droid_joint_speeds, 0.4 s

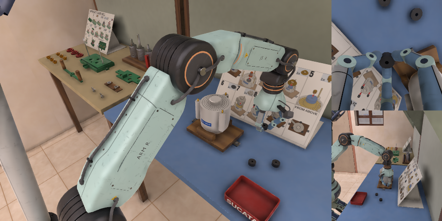R joints 17 31 72 4 67 -130, 546 -164 110, 0 1 -100, -37 93 1, 19, tips 0 -17 146, 16 9 146, -15 9 145. Torso joints 184. Camera -94 -310 658, 58 55 -60, 62 -77 -11

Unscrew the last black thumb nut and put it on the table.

[0.03, 0.20, 0.20, 0.03, -0.40, 0.56, 0.97, 0.000, 0.000, 0.000, 0.000, 0.000, 0.000, 0.000, 0.000, 0.000, 0.000]
